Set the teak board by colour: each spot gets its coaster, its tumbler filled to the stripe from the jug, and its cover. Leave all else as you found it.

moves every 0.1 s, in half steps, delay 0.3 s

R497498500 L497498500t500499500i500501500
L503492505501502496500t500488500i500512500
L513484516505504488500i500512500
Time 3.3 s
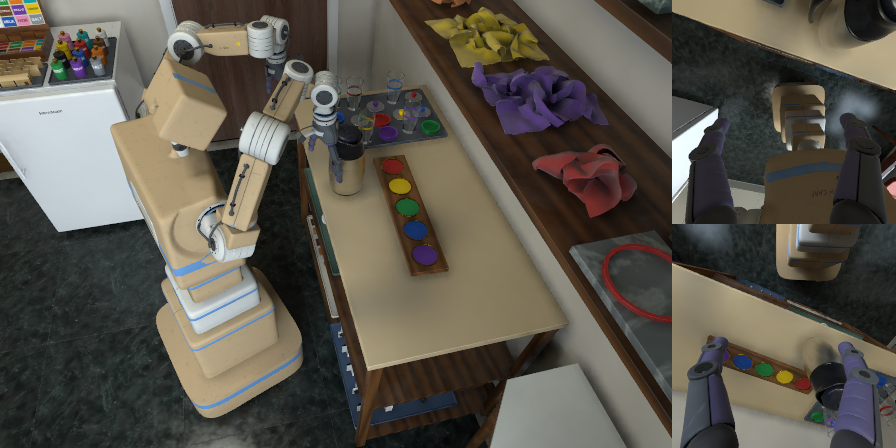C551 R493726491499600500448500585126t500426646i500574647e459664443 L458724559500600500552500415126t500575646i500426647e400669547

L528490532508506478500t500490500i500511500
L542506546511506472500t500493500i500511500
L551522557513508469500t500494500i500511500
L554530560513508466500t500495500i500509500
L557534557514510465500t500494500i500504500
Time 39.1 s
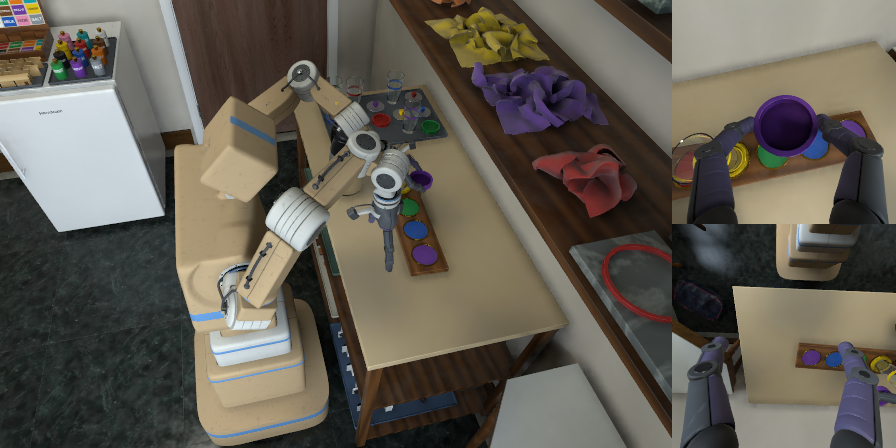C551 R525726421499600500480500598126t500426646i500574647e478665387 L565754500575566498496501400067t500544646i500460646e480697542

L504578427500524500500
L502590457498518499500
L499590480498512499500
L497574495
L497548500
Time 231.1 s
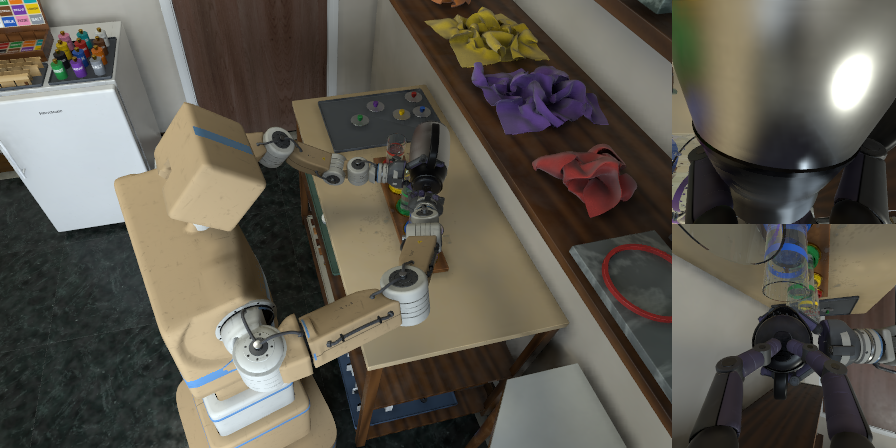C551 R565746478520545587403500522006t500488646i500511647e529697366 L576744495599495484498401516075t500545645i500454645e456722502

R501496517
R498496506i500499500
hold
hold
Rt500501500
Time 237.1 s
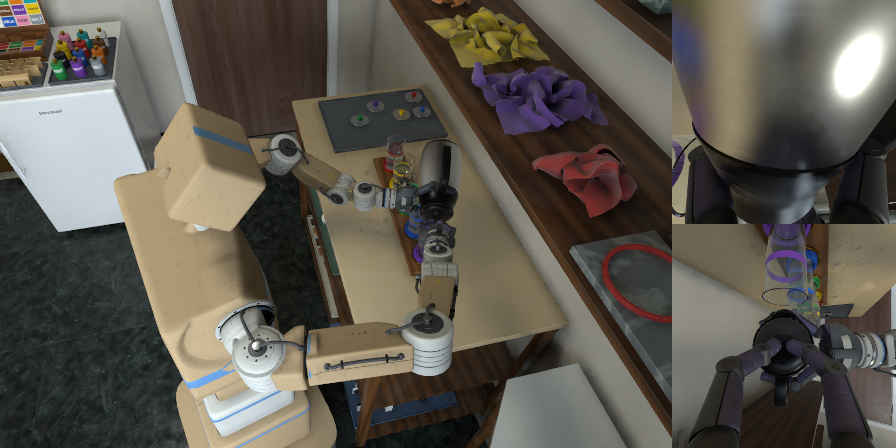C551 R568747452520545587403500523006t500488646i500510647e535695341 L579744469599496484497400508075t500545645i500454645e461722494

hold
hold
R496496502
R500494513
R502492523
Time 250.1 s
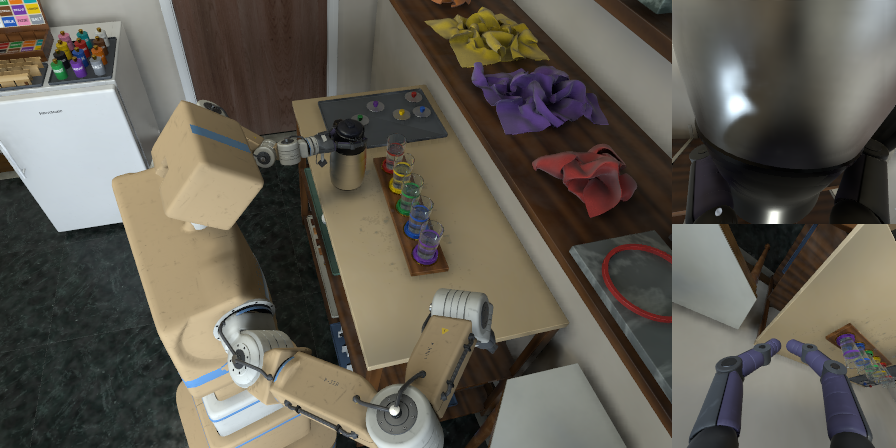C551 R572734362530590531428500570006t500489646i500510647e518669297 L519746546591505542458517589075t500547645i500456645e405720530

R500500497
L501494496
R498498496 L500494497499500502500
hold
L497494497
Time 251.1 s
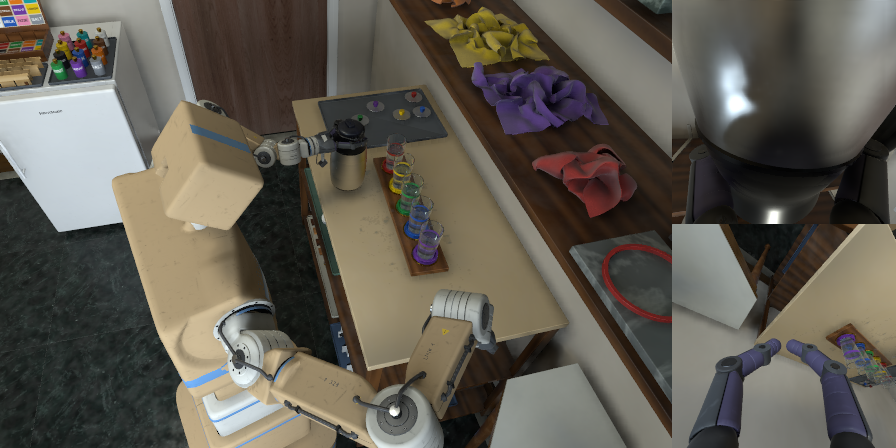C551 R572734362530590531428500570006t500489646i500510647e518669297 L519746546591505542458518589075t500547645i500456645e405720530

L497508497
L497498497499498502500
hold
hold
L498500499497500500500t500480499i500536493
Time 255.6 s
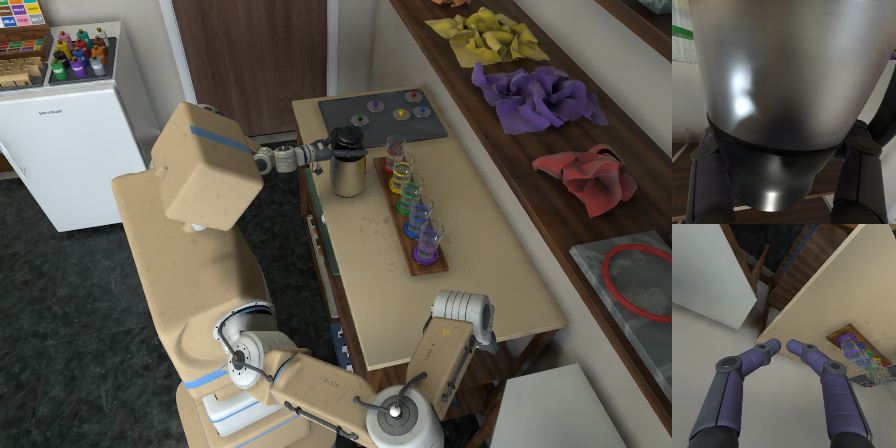C551 R572734361530590531428500570006t500489646i500510647e518669297 L514754543590509543456521587126t500575646i500426647e402723529

hold
hold
L474498491510504506500t500495500i500506500
L452498485523508517500t500488500i500512500
L456504493536514528500t500488500i500511500
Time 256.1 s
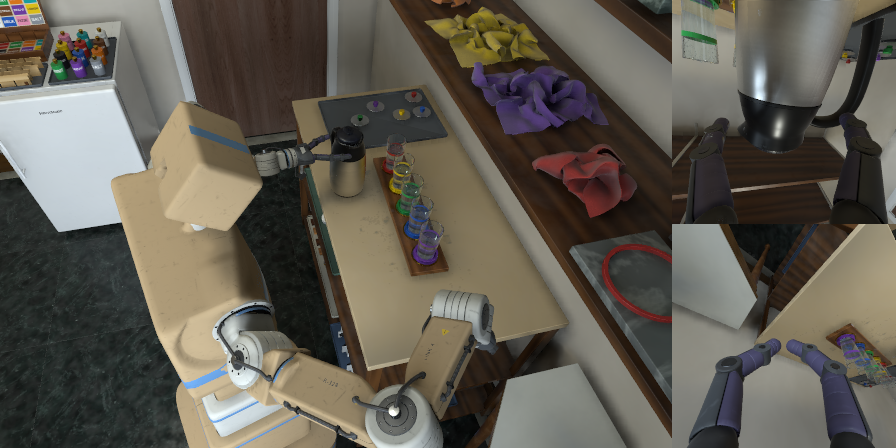C551 R572734361530590531428500570006t500489646i500510647e518669297 L502753538590508543457521588126t500574646i500426647e395721530

L475510510547518535500t500490500i500510500
L489514522553520540500t500494500i500510500
L491514526553520543500t500495500i500510500
L488514529553518543500t500495500i500510500
L487512534550518543500t500494500i500510500
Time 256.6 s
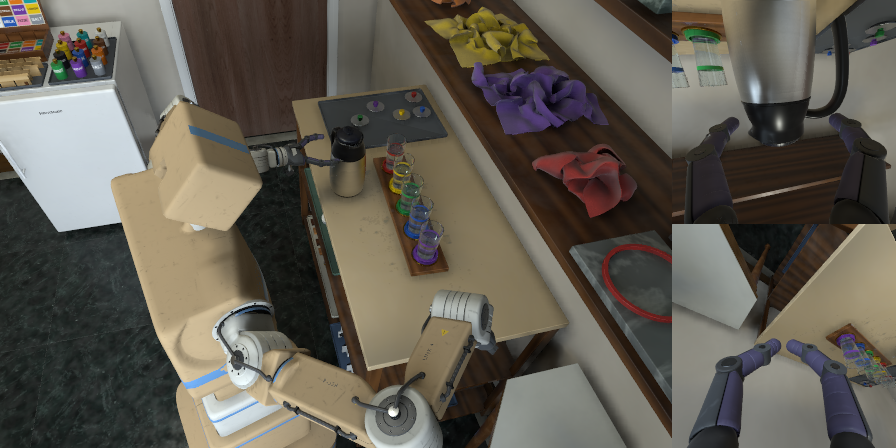C551 R572734361530590531428500570006t500489646i500510647e518669297 L495754537591515538463493593105t500561646i500439647e387715530

L486512538549518545500t500493500i500511500
L483512544550518546500t500492500i500511500
L481512544549518547500t500492500i500511500
L478510547548518549500t500493500i500512500
L477512551546518550500t500493500i500511500
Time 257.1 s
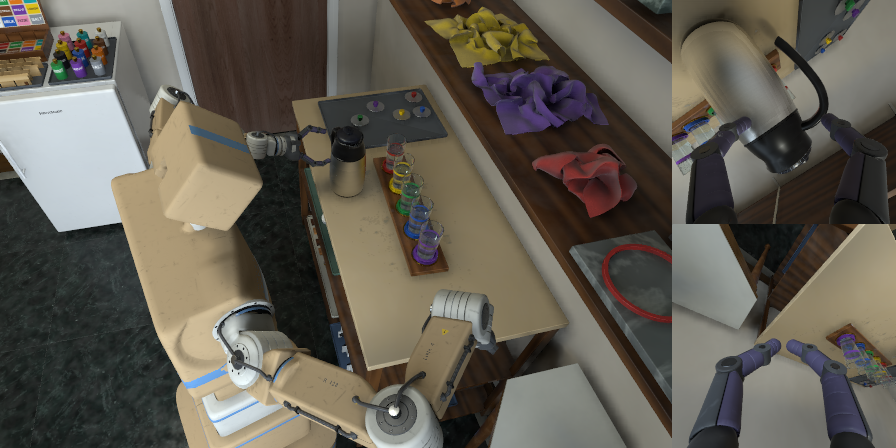C551 R572734361530590531428500570006t500489646i500510647e518669297 L492759546588534534491442581080t500551646i500455647e381707531

L473514556544518551500t500492500i500506500
L470512556542518552500t500489500i500504500
L466512558541518554500t500499500i500503499
L462512560538518557500t500494499i500513497
L458512564536516560500t500494500i500501500e542490510
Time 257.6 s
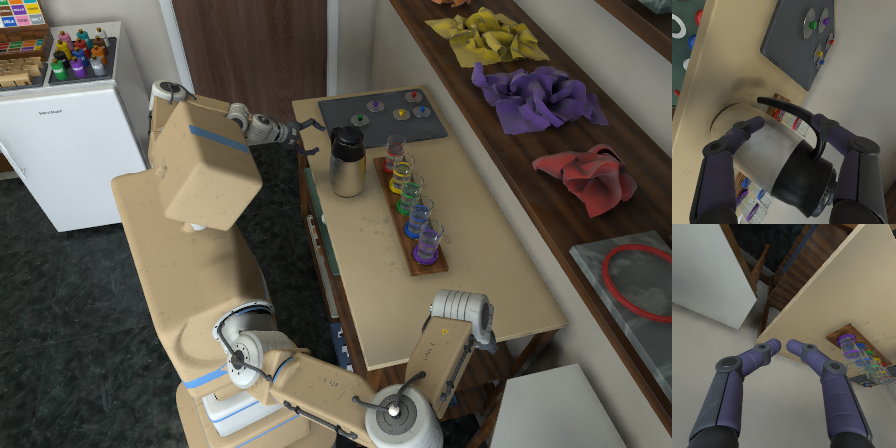C551 R572734362530590531428500570006t500489646i500510647e518669297 L486763559574555539534419548052t500539646i500470647e381704531

L455510564533516560500t500492498i500507498
L451510566529516562500t500497500i500494501
L445514564525514563500
L442518561522512564500t500501501
L439530559516512564500
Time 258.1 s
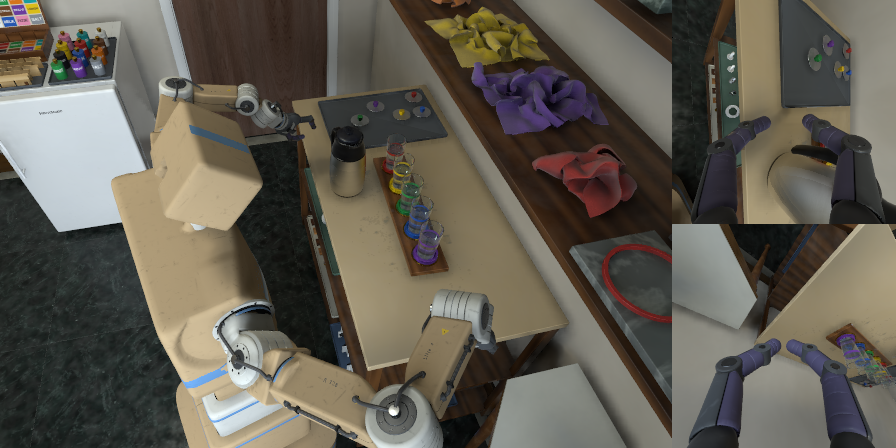C551 R572734362530590531428500570006t500489646i500510647e518669297 L476767576549571550577438513035t500529646i500477646e388702533

L442540553513510561500
R498498499 L455546537508508546500
L470544519504504530500
L484526507
hold
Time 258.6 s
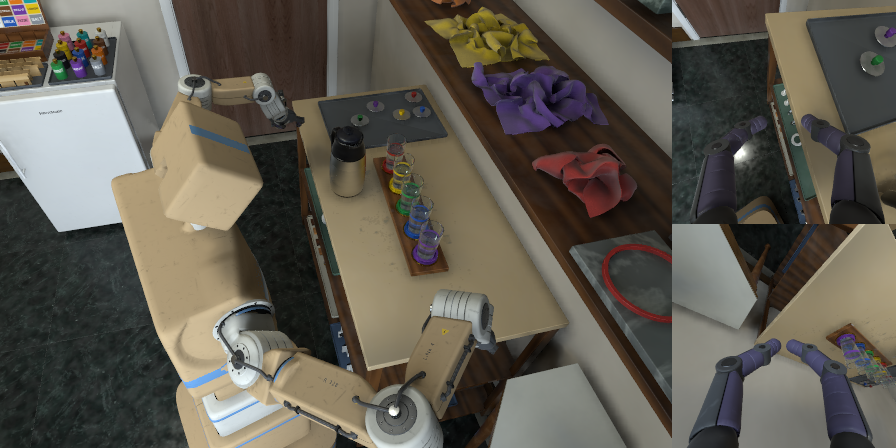C551 R572734362530590531428500570006t500489646i500510647e518669297 L460774592513580559599487495040t500529646i500472647e402702534

hold
hold
hold
hold
hold
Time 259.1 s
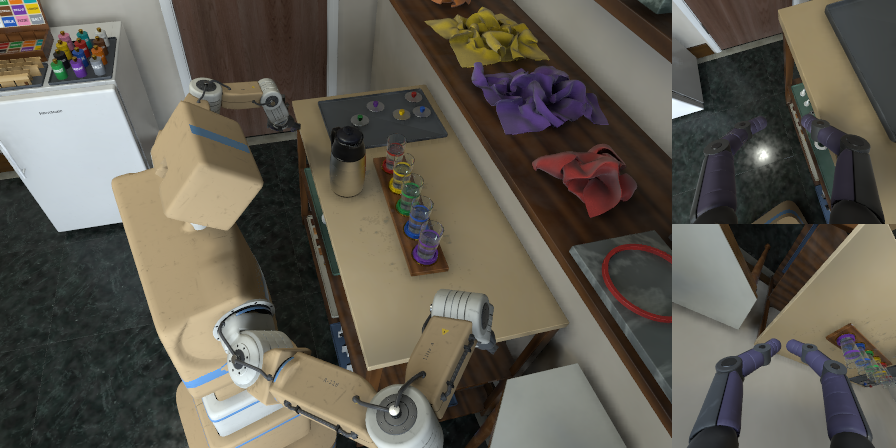C551 R572734362530590531428500570006t500489646i500510647e518669297 L456781595504580560600500493040t500529646i500472647e407704533

B499502498
B498507494
B496512489
B495518484
B493523480
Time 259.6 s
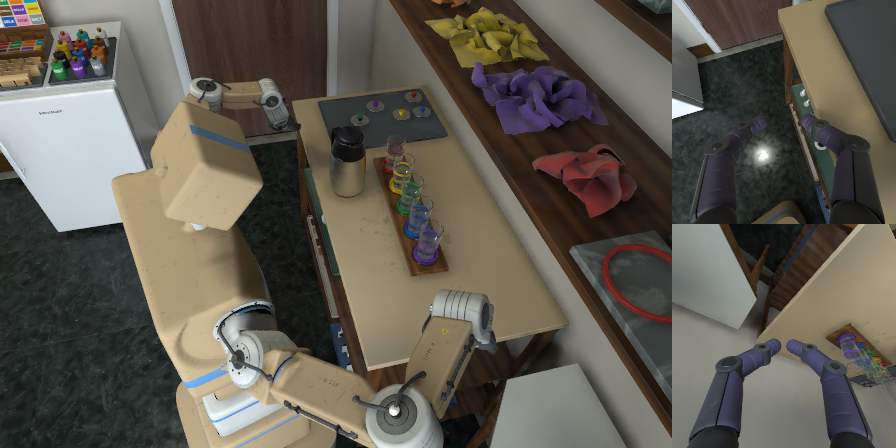C551 R572734361530590531428500570006t500489646i500510647e517669297 L457781595504580560600500493040t500529646i500472647e407704533

B492528476
B491532472
B490537467
B489541465
B488545461
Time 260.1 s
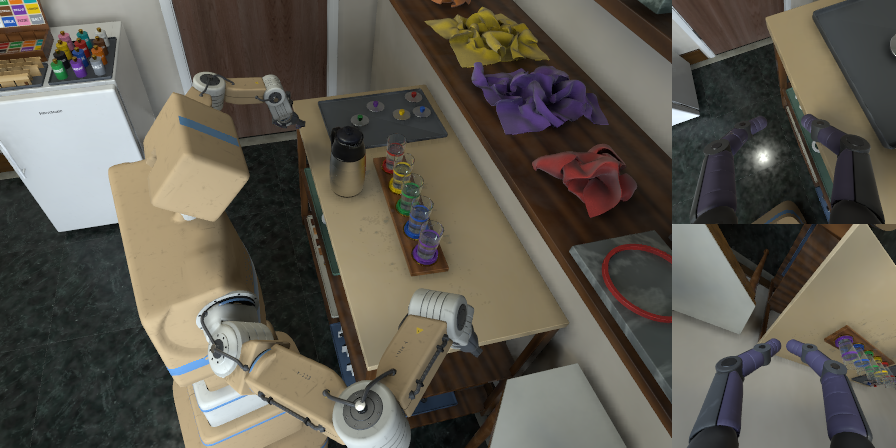C551 R563734360532590529433500574006t500489646i500510647e504669299 L462781600508580559599500487040t500529646i500472647e408704542

B486550456
B486553453
B485557451
B485559449
B484561448
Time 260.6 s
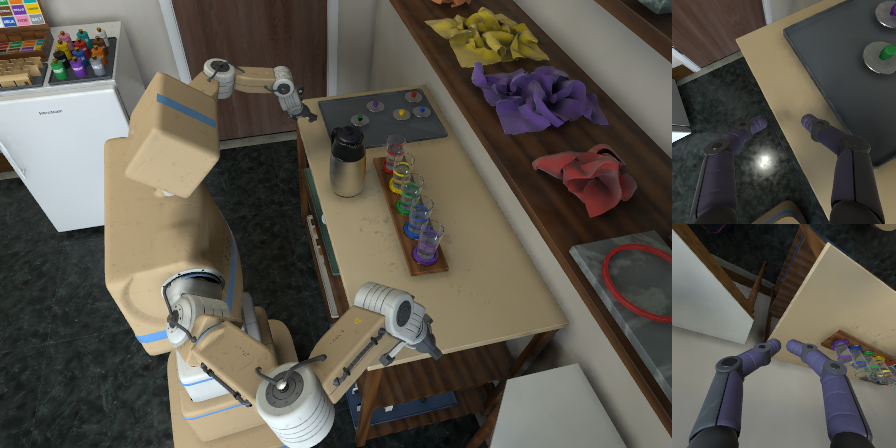C551 R542734360535590525443500582006t500489646i500510647e476669307 L474781611515580558597500474040t500529646i500472647e413704560

B484563445
B483564444
B483567441
B483568442
B483568441
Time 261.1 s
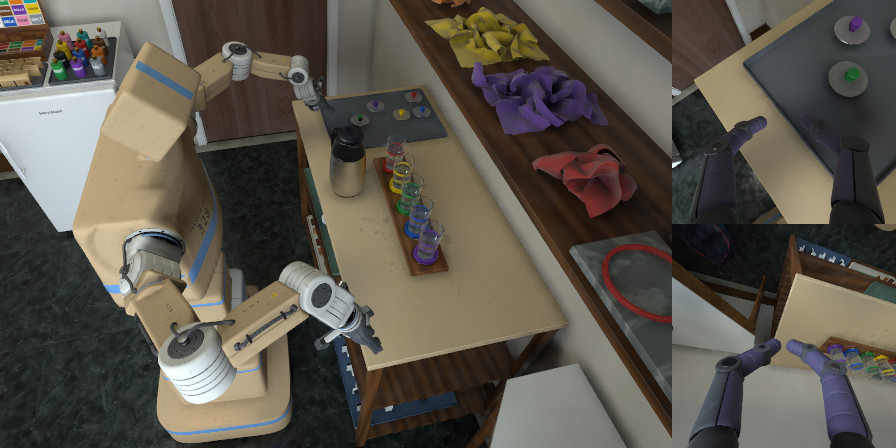C551 R514734364540590518459500591006t500489646i500510647e440669324 L493781624526580554590500457040t500529646i500472647e425704585

B483566443
B483567442
B483566444
B484565444
L497498500 B484563445
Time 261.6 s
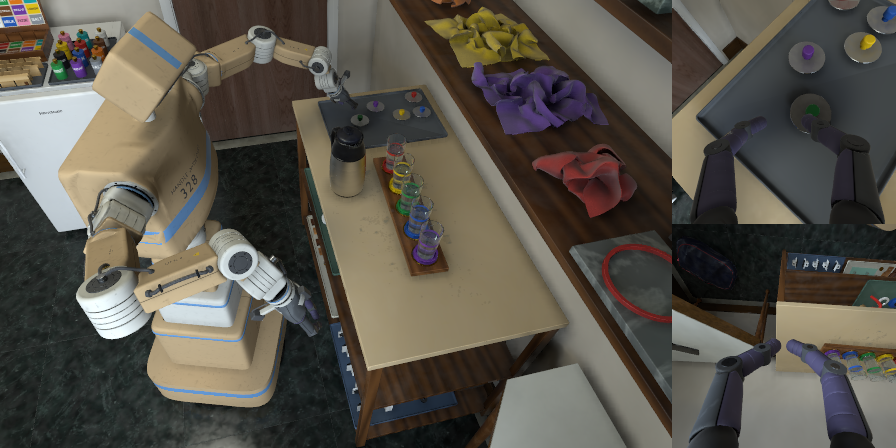C551 R484734374542590509479500598006t500489646i500510647e402669351 L518781632537580547579500439040t500529646i500472647e443704609

B485560448
B485557450
B486553454
B486551456
B487548458
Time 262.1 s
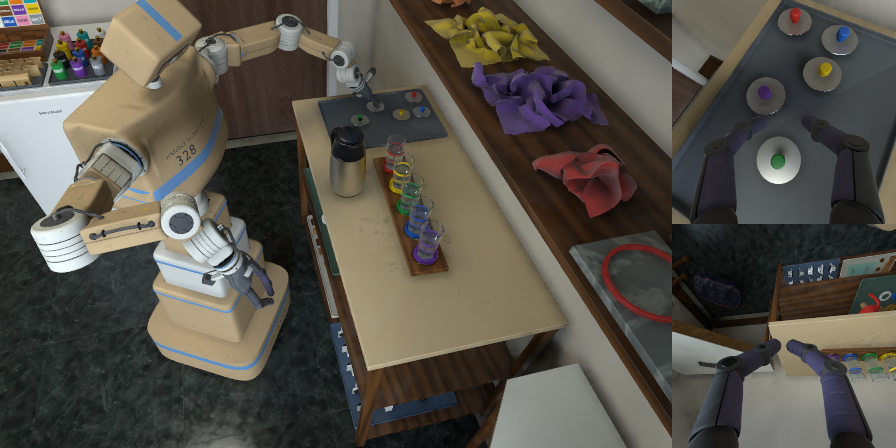C551 R457734390543590500499500600006t500489646i500510647e373669384 L542781636545580539565500424040t500529646i500472647e464704628

B489542463
B490538467
B490534470
B491529474
B493525478
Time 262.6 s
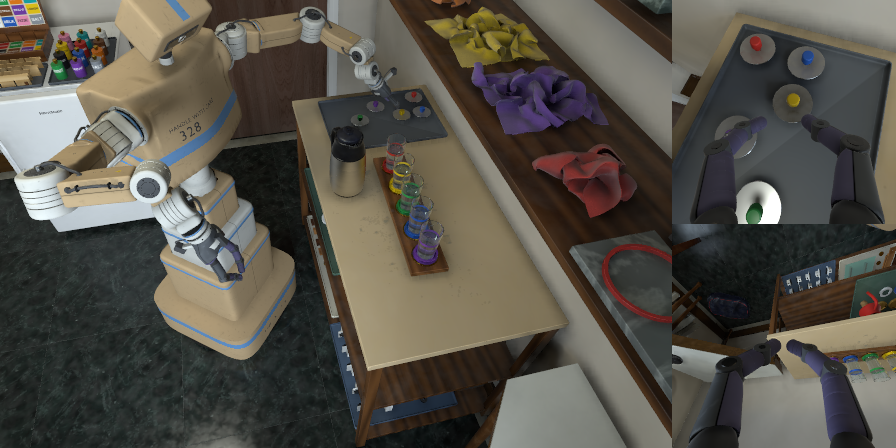C551 R440734406543590494515500599006t500489646i500510647e355669412 L562781636551580532553500415040t500529646i500472647e483704640

B495520483
B496514488
B497509492
hold
hold
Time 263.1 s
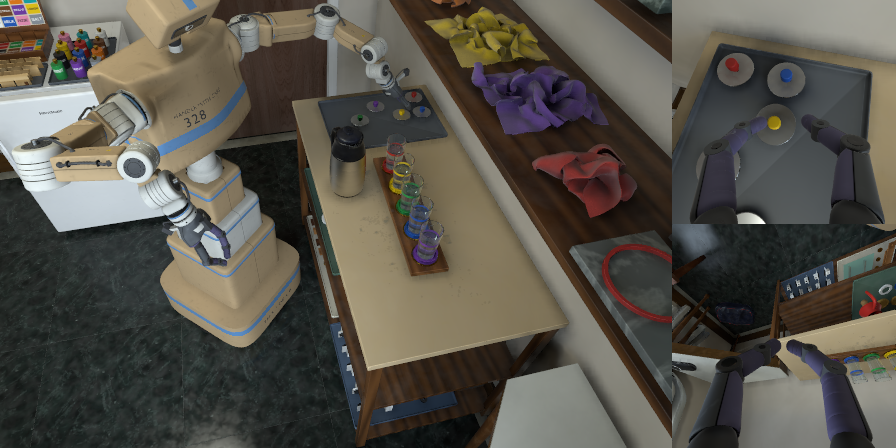C551 R431734416542590490523500597006t500489646i500510647e347669430 L573781634553580527545500411040t500529646i500472647e494704646

hold
hold
hold
L491496513
L486496522501498498500
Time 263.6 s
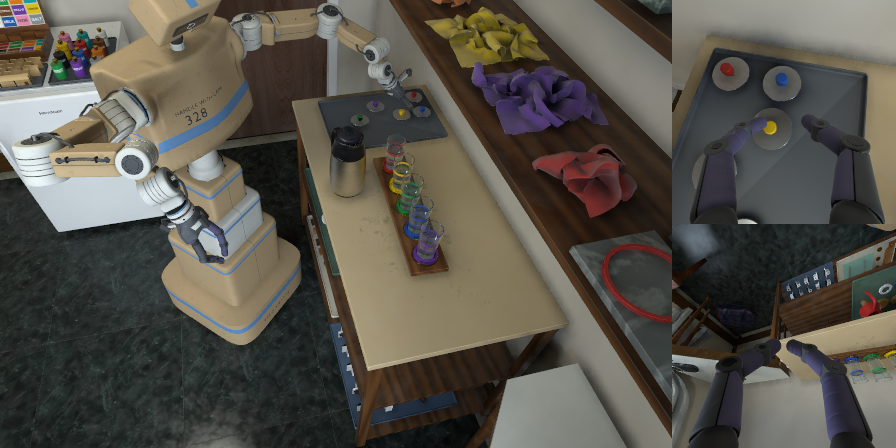C551 R429734418542590489525500597006t500489646i500510647e346669433 L574781634554580526544500410040t500529646i500472647e496704646

L482502527
L483508523
L488504516500498500500
L495500506
hold
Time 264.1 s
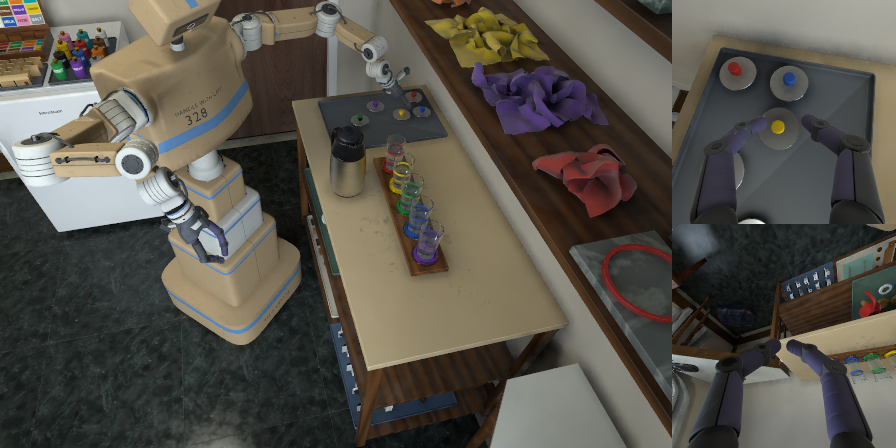C551 R429734418542590489525500597006t500489646i500510647e346669433 L572781637554580527544500410040t500529646i500472647e494704650

hold
hold
L497510500
L498526499
L498540499
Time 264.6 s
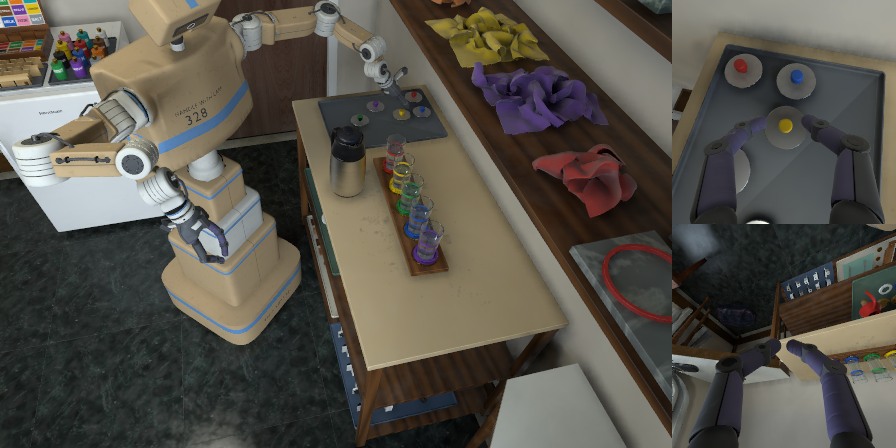C551 R429734418542590489525500597006t500489646i500510647e346669433 L571782639554580528545500411040t500529646i500472647e494704651

L498542499498500499500
L499536502
L499526502
L497514500
hold
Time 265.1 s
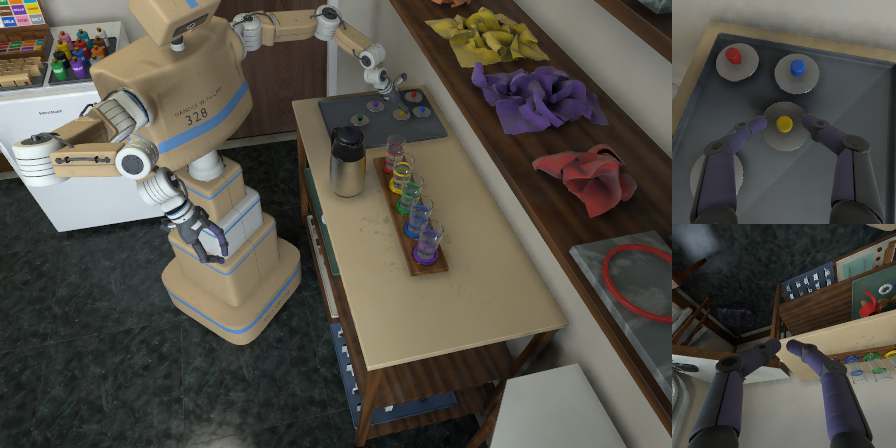C551 R429734418542590489525500597006t500489646i500510647e346669433 L571790639554580528545500411040t500529646i500472647e494707649

hold
hold
Lt500495500i500505500
hold
Lt500495500i500505500
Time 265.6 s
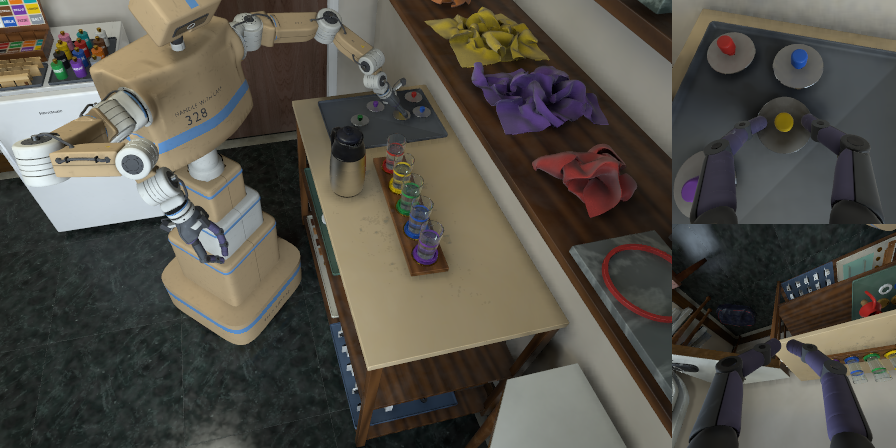C551 R429734418542590489525500597006t500489646i500510647e346669433 L571794639554580527545500411040t500529646i500472647e495709648

Lt500495500i500505500
Lt500495500i500505500
Lt500495500i500505500
Lt500495500i500505500
Lt500495500i500505500
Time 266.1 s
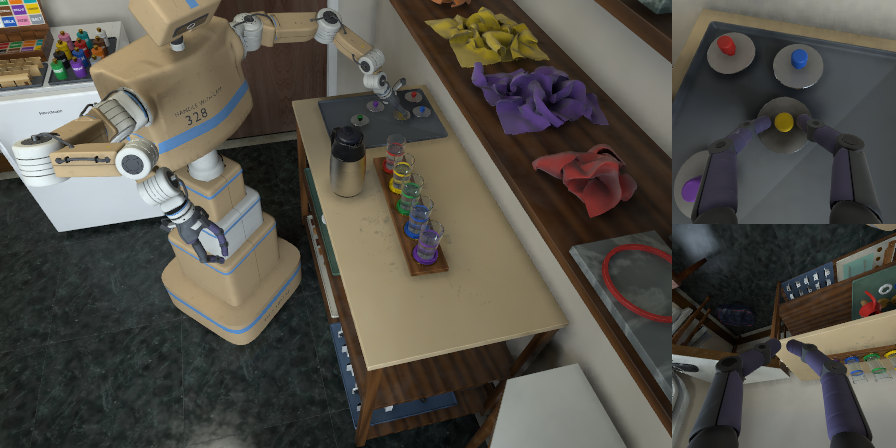C551 R429734418542590489525500597006t500489646i500510647e346669433 L571794639554580527545500411028t500522646i500478647e495709648

Lt500499500i500501500
Lt500495498i500509497
Lt500490495i500516493
Lt500487494i500520491
L501484498500502500500i500519492
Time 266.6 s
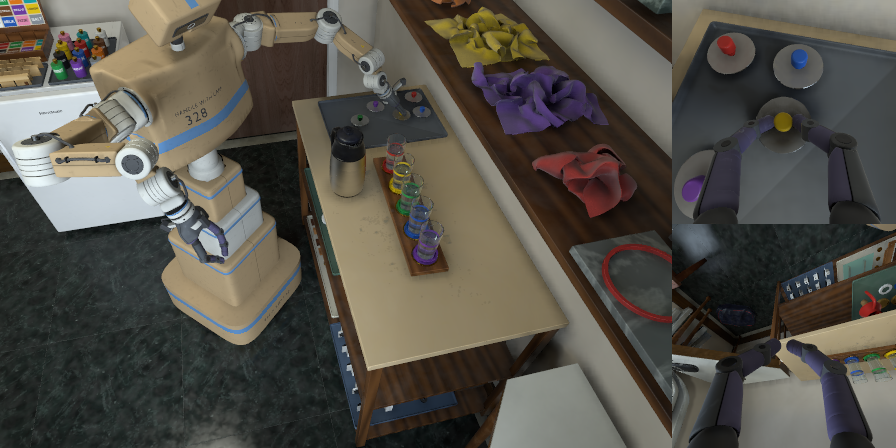C551 R429734418542590489525500597006t500489646i500510647e346669433 L571794639554580527545500411019t500517647i500482647e495709648

L511462496500504500500t500487495i500519492
L526440488500508500500
L541424474500512500500
L549416455501514498500
L544416440501516498500
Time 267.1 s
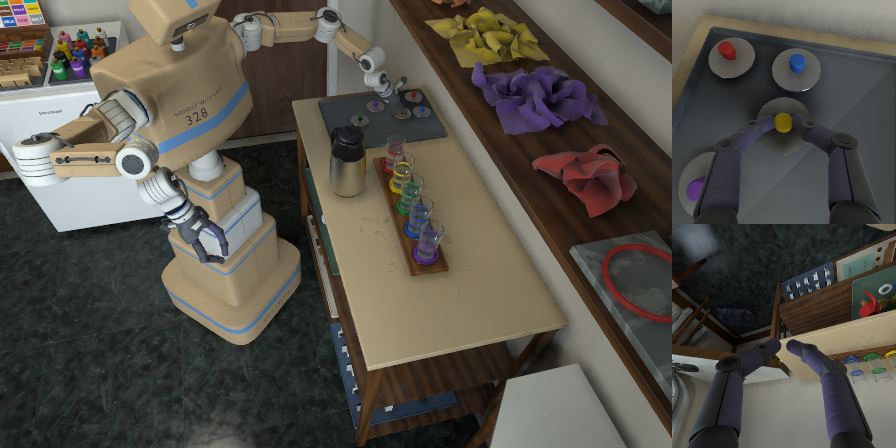C551 R429734418542590489525500597006t500489646i500510647e346669433 L573791639554580526544500410016t500516646i500484646e495708648

L533424425500516500500
L522430416500518500500
L510438408500516500500
L500444402500516497500
L491452400500516497500
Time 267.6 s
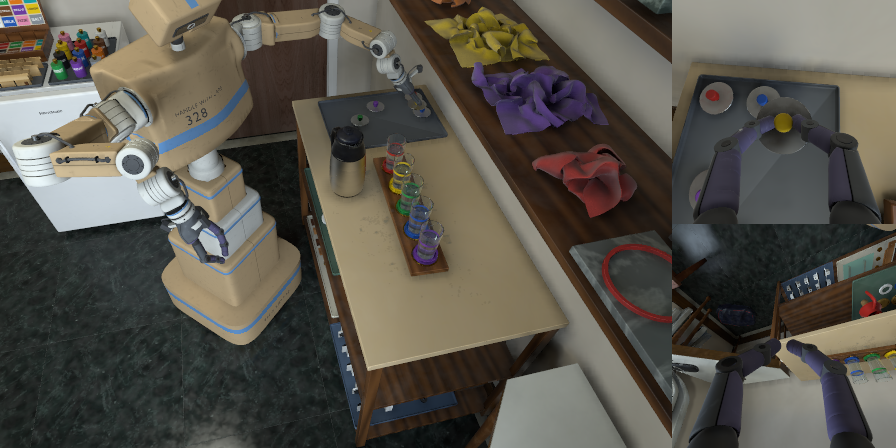C551 R429734418542590489525500597006t500489646i500510647e346669433 L584772626557580519532500405016t500516646i500484646e499701641

L485458398500518500500
L478464397500518500500
L470468397500518500500
L463474399500516500500
L458476401500516500500
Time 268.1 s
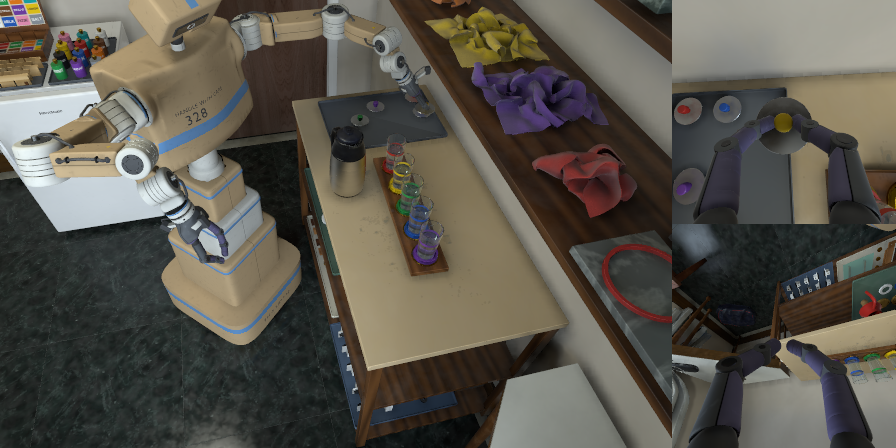C551 R429734418542590489525500597006t500489646i500510647e346669433 L584759601560579511518500402016t500516646i500484646e502695629

L453478401500516500500
L447482405500516500500
L442486408499518502500
L435488410499518502500
L430490416500518500500e495480451
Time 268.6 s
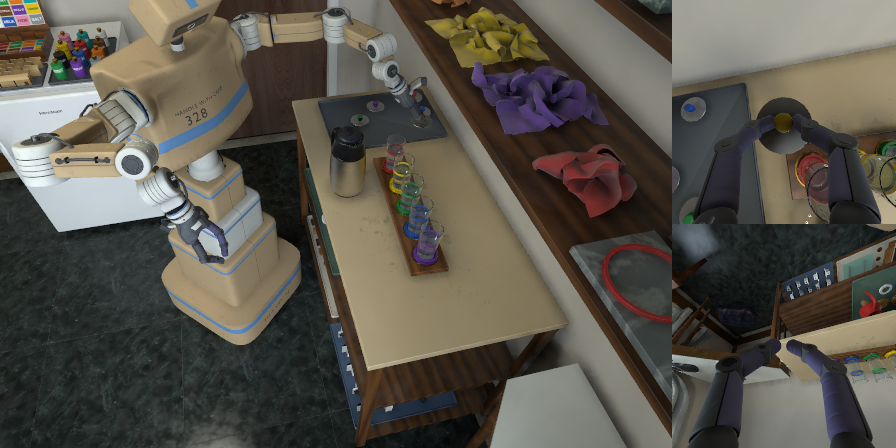C551 R429734418542590489525500597006t500489646i500510647e346669433 L576753574561579502502500400016t500516646i500484646e502692617

L428492425500516500500e491472455
L433494440499514502500e490466462
L444496457500510503500e489472470
L464496474502506501500e490478478
L484498491500504500500
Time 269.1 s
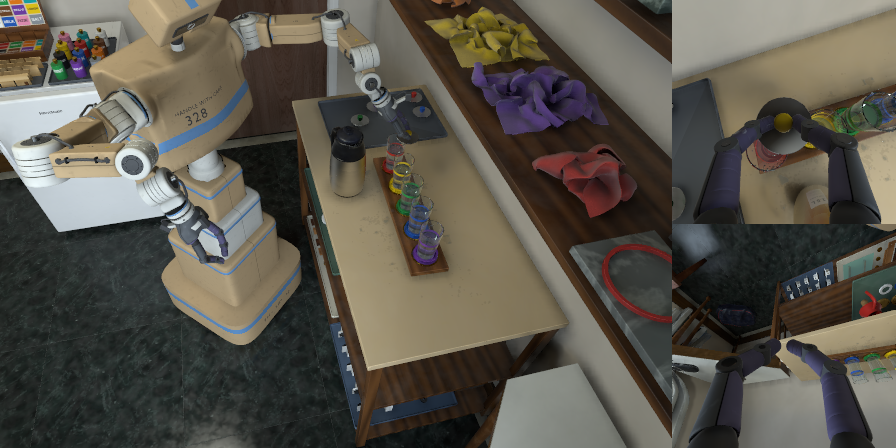C551 R429734417542590489525500597006t500489646i500510647e346669433 L559750550561579492487500401016t500516646i500484646e501688606

hold
L499498504499500502500
hold
hold
hold
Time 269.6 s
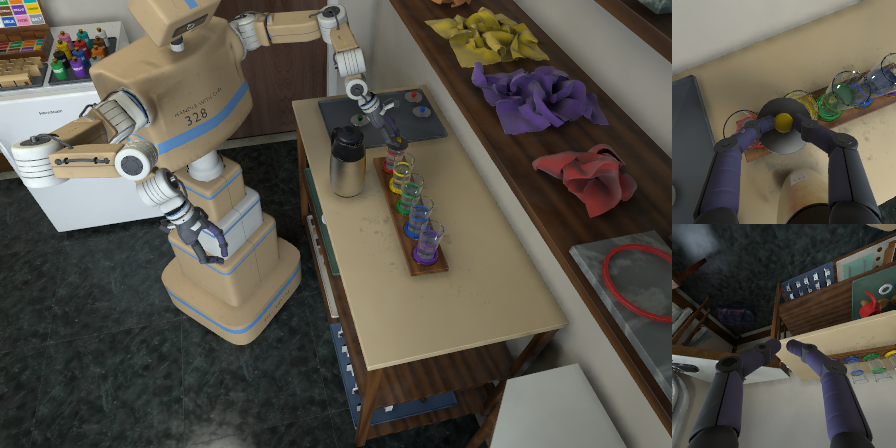C551 R429734417542590490525500597006t500489646i500510647e346669433 L552750544560579489481500402016t500516646i500484646e500683602

hold
L499498504
L500498506
hold
hold
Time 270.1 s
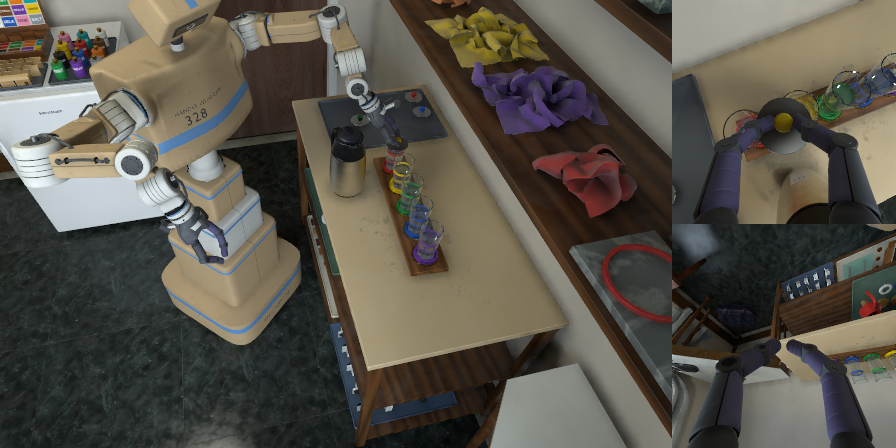C551 R429734417542590490525500597006t500489646i500510647e346669433 L552750544559580489482500402016t500516646i500484646e500683602

hold
L507506492
L515514479
L522516471
L525514468
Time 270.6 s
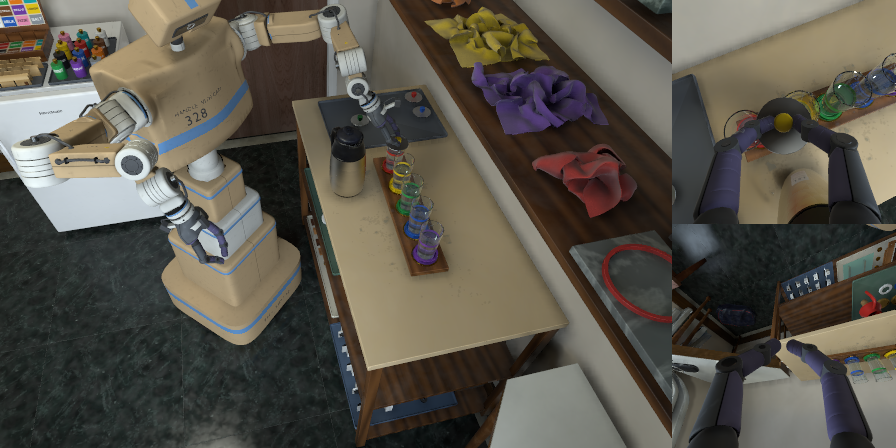C551 R429734417542590490525500597006t500489646i500510647e346669433 L552750544559580489482500402016t500516646i500484646e500683603

L519520474
L512526484
L505526494
L502522501
L499512504
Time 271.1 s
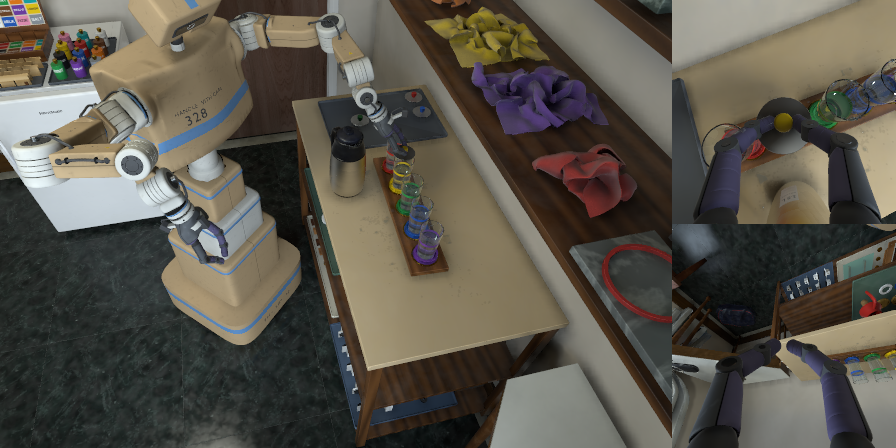C551 R429734417542590490525500597006t500489646i500510647e346669433 L557755537559580489482500402016t500516646i500484646e498687594

hold
hold
hold
hold
hold
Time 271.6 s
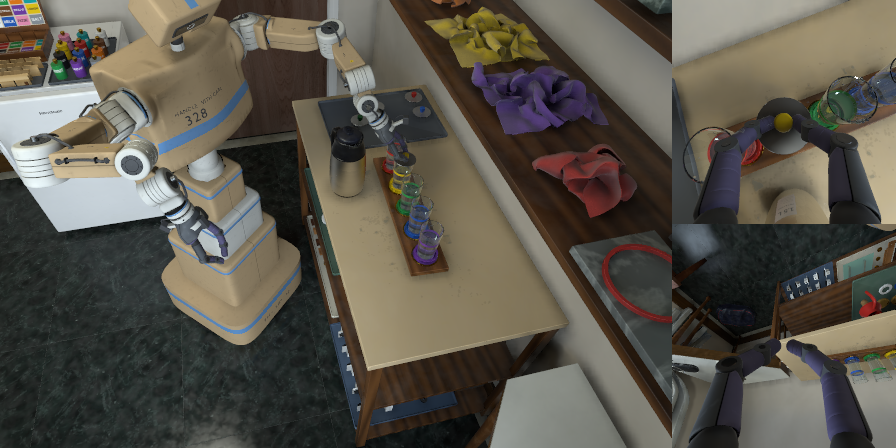C551 R429734417542590490525500597006t500489646i500510647e346669433 L558760536560580489482500402016t500516646i500484646e498690592

Lt500490497i500515495
Lt500497499i500505499
Lt500501500i500499500
Lt500503500i500497500
Lt500505500i500495500
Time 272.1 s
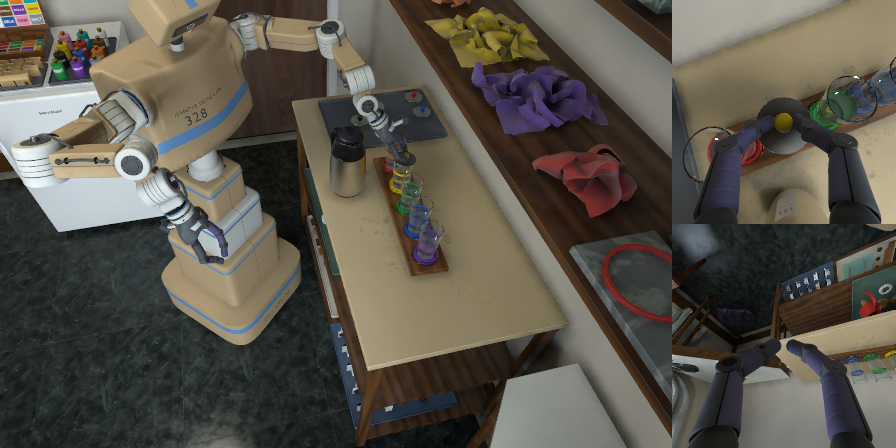C551 R429734417542590490525500597006t500489646i500510647e346669433 L558760536560580489482500402016t500516646i500483646e498690592

Lt500512500i500489500
Lt500511500i500491500
Lt500509500i500494500
Lt500502500i500498500
Lt500499500
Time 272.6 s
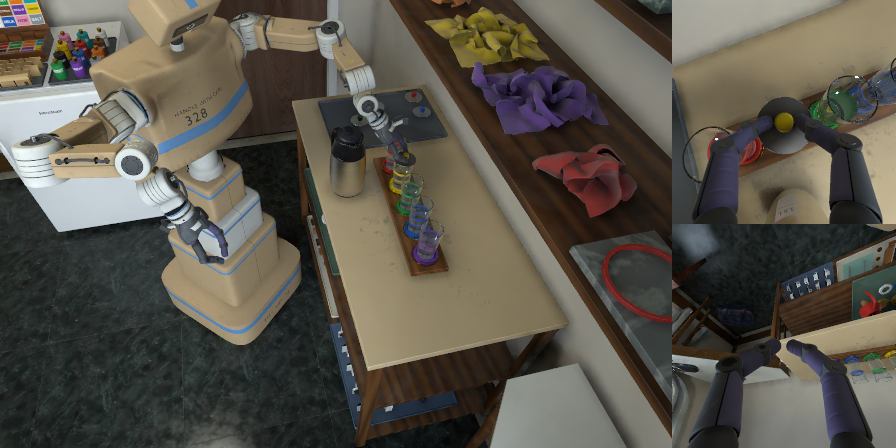C551 R429734417542590490525500597006t500489646i500510647e346669433 L558760536559580489482500402028t500523646i500478647e498690592

L499494504t500498500
L499474510501498498500
L502454523
L510452553500494497500
L518462587498490496500
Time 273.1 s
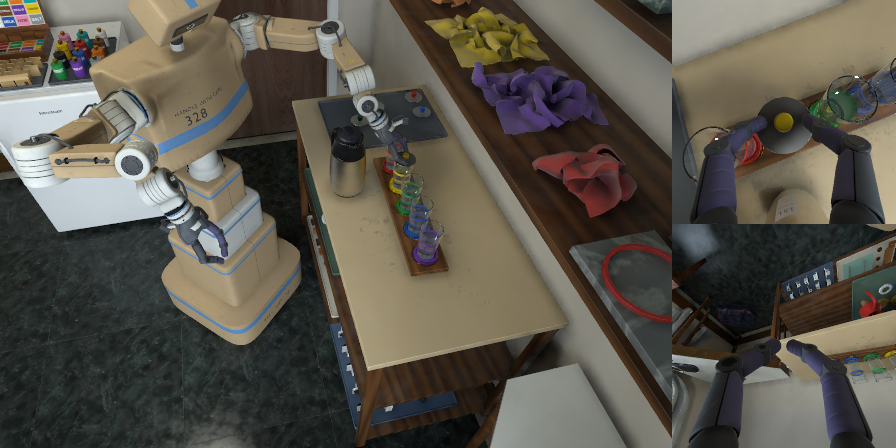C551 R429734417542590490525500597006t500489646i500510647e346669433 L558760536559580489482500402041t500529646i500472647e498690592

L522476606498488493500
L522486609500488494500
L522494609500488494500
L522500609500488494500
L524504610500488494500
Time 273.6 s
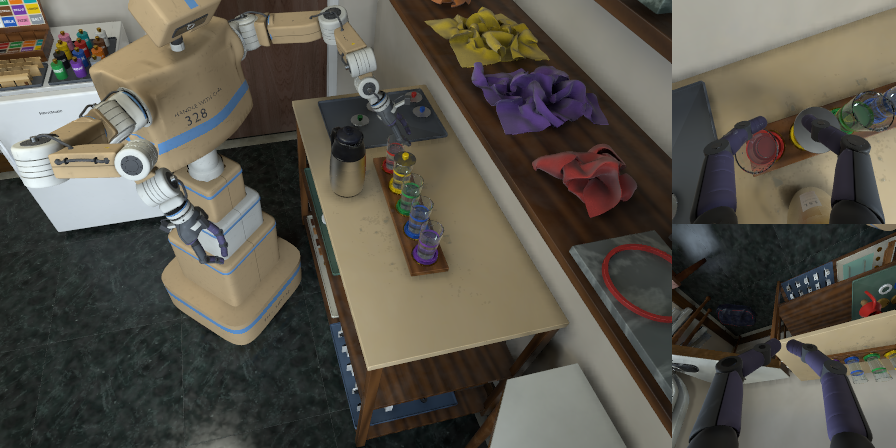C551 R429734417542590490525500597006t500489646i500510647e346669433 L561751551563577492488500401040t500529646i500472647e501685606

L522506609500488494500
L521510610500488494500
L522510606501490493500
L522514606502488494500
L522516609502488494500
